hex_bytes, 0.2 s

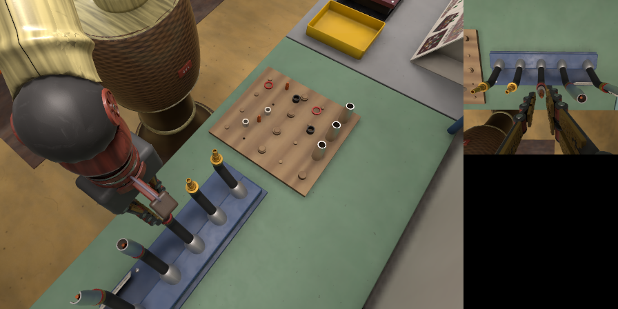R -158 495 146, 0 100 0, -58 0 -82, 21. Camera 711, -4 90 44, 100 5 0

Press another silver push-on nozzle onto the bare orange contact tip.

8C366473A8098045C1BCC
